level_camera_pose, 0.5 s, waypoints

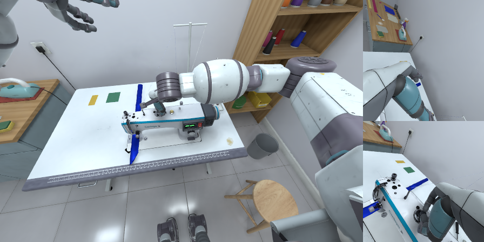R -117 485 419, -1 100 -1, -47 0 88, 1, tips 25 42 133, 27 72 135, 9 54 88. L -262 111 508, 46 43 78, 86 -41 -28, 119, tips 21 14 152, 30 -130 154, 6 -130 154. Base. Head -10 54. Camera 716, 0 81 59, 100 0 0
R471621355499600499453500588001t500500500i500500500m500500500 L434528377546543578586459472119t500500500i500500500m500500500 B500500500 E500500

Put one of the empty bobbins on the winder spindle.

R471626355500600499453501588000t501504499i501496499 E499500
